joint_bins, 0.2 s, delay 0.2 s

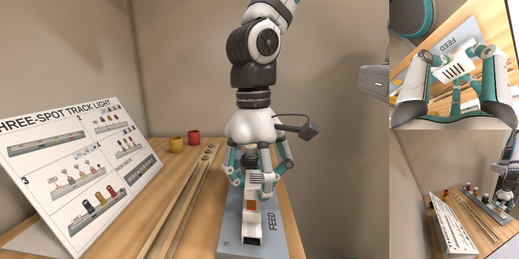R joints -49 38 107 0 36 36, 397 385 105, 0 0 -100, 98 21 0, 34, tips 0 -28 145, 44 -14 145, 7 22 143, -7 22 143, -44 -13 145. Torso joints 760. Base. Camera 316 773 318, 45 -86 -25, -89 -44 -8

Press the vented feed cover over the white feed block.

128 127 129 128 127 127 30 128 128 128 128 128 128 128 128 128 128 128 128 128 128 128 128 129 129 128
